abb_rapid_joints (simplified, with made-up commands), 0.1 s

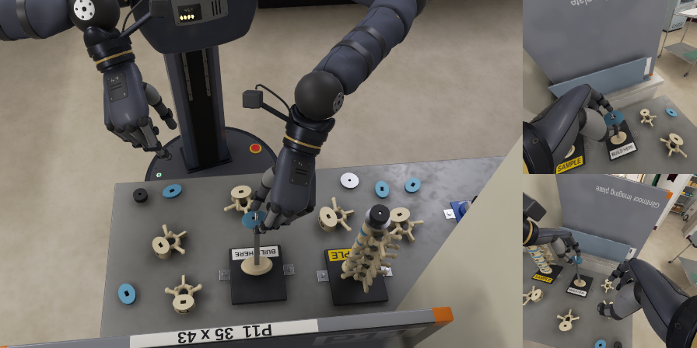R joints 122 56 -97 125 78 -74 101, 499 -153 310, 15 39 -91, 94 -34 0, 32, tips 15 14 125, 15 79 125, 6 44 75, -9 40 66, -22 39 59. L joints 101 20 -95 77 90 -48 55, 648 -48 237, -11 -44 -89, -97 24 0, 16, tips 15 -25 125, 15 -68 126, 6 -44 68, -10 -41 61, -21 -40 54. Torso joints 675. Base. Camera 1014 -174 926, -53 19 -82, 33 94 1
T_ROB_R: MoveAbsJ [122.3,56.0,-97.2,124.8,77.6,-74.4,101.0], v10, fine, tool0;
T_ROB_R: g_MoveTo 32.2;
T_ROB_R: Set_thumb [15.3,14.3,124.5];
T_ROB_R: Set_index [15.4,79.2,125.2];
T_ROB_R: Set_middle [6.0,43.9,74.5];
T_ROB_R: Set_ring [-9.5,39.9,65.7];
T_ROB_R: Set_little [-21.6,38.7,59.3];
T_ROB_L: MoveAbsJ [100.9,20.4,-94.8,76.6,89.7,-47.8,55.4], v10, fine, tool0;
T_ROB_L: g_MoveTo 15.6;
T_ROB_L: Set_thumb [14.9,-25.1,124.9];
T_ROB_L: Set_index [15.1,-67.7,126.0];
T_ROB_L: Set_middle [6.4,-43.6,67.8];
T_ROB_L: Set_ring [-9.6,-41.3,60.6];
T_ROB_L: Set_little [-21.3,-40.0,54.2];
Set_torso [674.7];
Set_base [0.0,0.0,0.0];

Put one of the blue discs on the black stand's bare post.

T_ROB_R: g_MoveTo 32.1;
T_ROB_R: Set_thumb [15.3,14.2,124.5];
T_ROB_R: Set_index [15.4,79.3,125.2];
T_ROB_R: Set_middle [6.0,44.0,74.5];
T_ROB_R: Set_ring [-9.5,40.0,66.4];
T_ROB_R: Set_little [-21.5,38.7,59.3];
T_ROB_L: MoveAbsJ [100.5,20.4,-95.0,76.8,89.2,-47.4,55.7], v40, fine, tool0;
T_ROB_L: g_MoveTo 0.5;
T_ROB_L: Set_thumb [14.9,-32.2,123.6];
T_ROB_L: Set_index [15.8,-61.6,124.8];
T_ROB_L: Set_middle [6.3,-43.7,68.0];
T_ROB_L: Set_ring [-9.6,-41.3,60.7];
T_ROB_L: Set_little [-21.0,-40.0,54.2];
Set_base [-0.1,0.0,0.0];
